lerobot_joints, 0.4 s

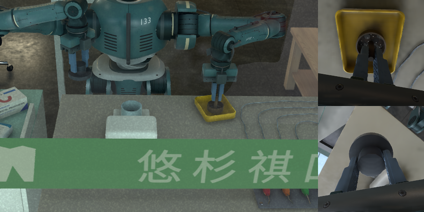R joints 113 45 -78 117 -61 106 -150, 336 -160 162, -1 0 -100, -74 67 1, 40. L joints 122 73 -108 124 104 -95 52, 354 304 57, 0 0 -100, -4 100 0, 10. Torso joints 255. Base. Camera 1871 12 1032, -83 5 -56, 4 100 4
{"right_j1.pos": 113.3, "right_j2.pos": 45.1, "right_j3.pos": -78.1, "right_j4.pos": 117.3, "right_j5.pos": -60.9, "right_j6.pos": 106.5, "right_j7.pos": -149.8, "right_grip.pos": 37, "left_j1.pos": 121.6, "left_j2.pos": 73.1, "left_j3.pos": -107.9, "left_j4.pos": 123.6, "left_j5.pos": 104.3, "left_j6.pos": -95.1, "left_j7.pos": 52.1, "left_grip.pos": 9, "t1.pos": 254.8, "forward.pos": 0.0, "left.pos": 0.0, "turn_left.pos": 0.0}

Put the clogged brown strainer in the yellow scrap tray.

{"right_j1.pos": 113.3, "right_j2.pos": 45.1, "right_j3.pos": -78.1, "right_j4.pos": 117.2, "right_j5.pos": -60.8, "right_j6.pos": 106.5, "right_j7.pos": -149.8, "right_grip.pos": 28, "left_j1.pos": 121.9, "left_j2.pos": 73.0, "left_j3.pos": -107.6, "left_j4.pos": 123.5, "left_j5.pos": 104.7, "left_j6.pos": -95.6, "left_j7.pos": 52.2, "left_grip.pos": 0, "t1.pos": 254.5, "forward.pos": -0.1, "left.pos": 0.0, "turn_left.pos": 0.0}
